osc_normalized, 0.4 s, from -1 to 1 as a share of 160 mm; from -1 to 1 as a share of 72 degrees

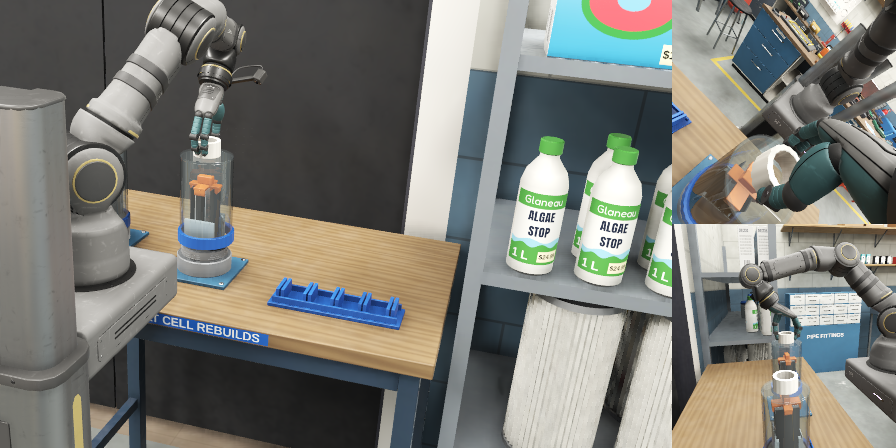R 415 -49 260, 1 1 -100, -100 1 -1, 44, tips 13 11 105, 18 67 105, 3 67 105. Base. Camera -861 -577 657, 91 19 -37, 24 -97 8

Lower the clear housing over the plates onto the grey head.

[-0.005, -0.002, -0.109, 0.001, 0.005, 0.009, 0.29, 0.000, 0.000, 0.000, 0.000, 0.000, 0.000, 0.000, 0.000, 0.000, 0.000, 0.000, 0.000]
